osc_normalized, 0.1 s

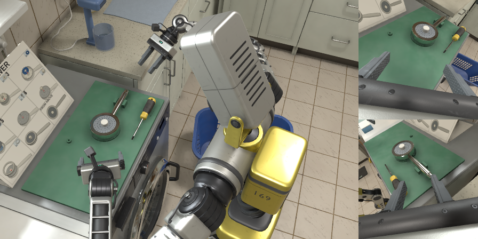R 516 -294 992, 29 78 -55, 94 -35 0, 50. L 436 125 971, 53 -65 -54, -77 -63 0, 110. Base. Camera -57 604 1996, 26 -57 -78, -89 -46 3

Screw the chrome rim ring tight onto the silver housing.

done
